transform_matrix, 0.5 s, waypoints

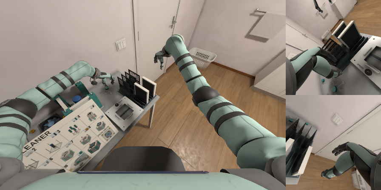R 646 -105 303, 0 -1 -100, 92 40 0, 64, tips 13 1 104, 18 77 106, 4 78 105. L 552 232 208, -2 0 -100, -70 72 1, 29, tips 13 -18 105, 18 -61 106, 3 -60 105. Base. Head 0 52. Camera 78 1 707, 61 0 -79, 0 -100 0
right matrix: -0.399 0.917 0.001 0.646 0.917 0.399 -0.010 -0.105 -0.009 -0.003 -1.000 0.303; gripper: 0.064; thumb: 0.013 0.001 0.104; index: 0.018 0.077 0.106; middle: 0.004 0.078 0.105
left matrix: -0.717 -0.697 -0.018 0.552 -0.697 0.717 0.002 0.232 0.012 0.014 -1.000 0.208; gripper: 0.029; thumb: 0.013 -0.018 0.105; index: 0.018 -0.061 0.106; middle: 0.003 -0.060 0.105
base: 0.000 0.000 0.000
head: -0.001 0.899

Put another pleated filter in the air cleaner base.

right matrix: -0.400 0.917 0.001 0.646 0.917 0.400 -0.009 -0.106 -0.009 -0.003 -1.000 0.303; thumb: 0.013 0.001 0.105; index: 0.018 0.078 0.106
left matrix: -0.718 -0.696 -0.007 0.566 -0.696 0.718 -0.003 0.039 0.007 0.003 -1.000 0.197
head: -0.001 0.897
